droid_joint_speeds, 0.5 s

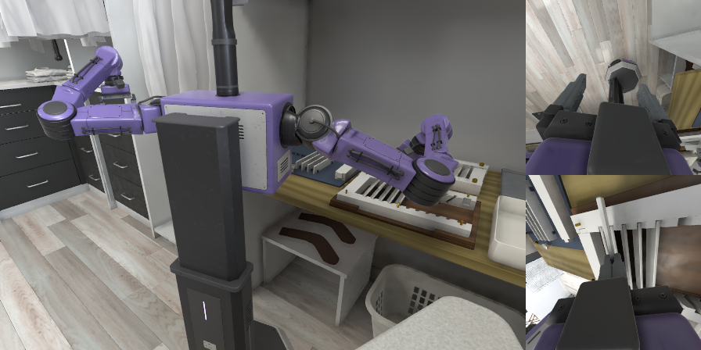R joints 148 114 40 103 -45 -109 50, 401 -464 100, 17 48 -86, -22 -84 -51, 5. L joints 89 141 122 125 -5 -154 104, 147 536 290, 0 0 -100, 77 -64 0, 94. Torso joints 806. Base. Camera -672 -414 528, 84 37 -40, 39 -92 -2

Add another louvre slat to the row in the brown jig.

[-0.08, 0.11, 0.24, -0.49, 0.34, -0.42, -0.31, 1.00, 0.00, 0.00, 0.00, -0.01, 0.00, 0.00, 0.00, 0.00, -0.001, 0.000, 0.000, 0.000]
